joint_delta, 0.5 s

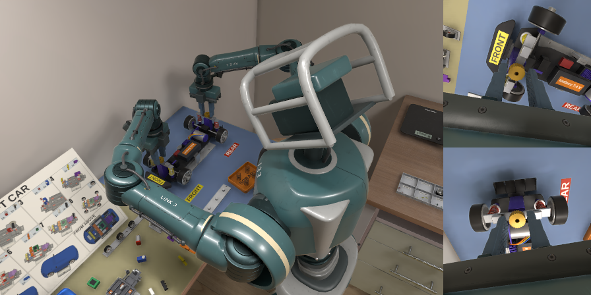R joints 107 37 -116 73 -73 79 110, 560 -264 135, -1 -1 -100, -98 -20 1, 30. L joints 98 10 -100 67 100 -85 -109, 539 22 135, 1 0 -100, 24 -97 1, 30. Torso joints 432. Base. Camera -125 494 938, 45 -55 -70, -80 -60 -4

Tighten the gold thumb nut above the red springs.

R475507540498472518060470 L511496479498518512941470
